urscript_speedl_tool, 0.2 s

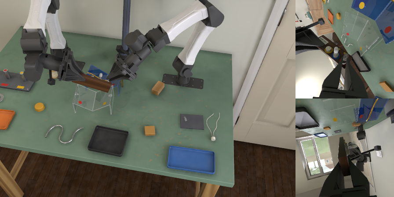R -233 817 809, 95 31 1, -1 -2 100, 16. L -132 847 838, -68 53 -50, 63 78 -3, 11. Camera 1012, 2 76 65, 100 -3 0

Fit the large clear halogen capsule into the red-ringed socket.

speedl(in_tool([-0.002, 0.008, 0.001, -0.02, -0.01, 0.04]), a=5) # right
rq_move(237) # right
speedl(in_tool([-0.008, -0.002, 0.002, 0.02, -0.02, -0.03]), a=5) # left
rq_move(252) # left
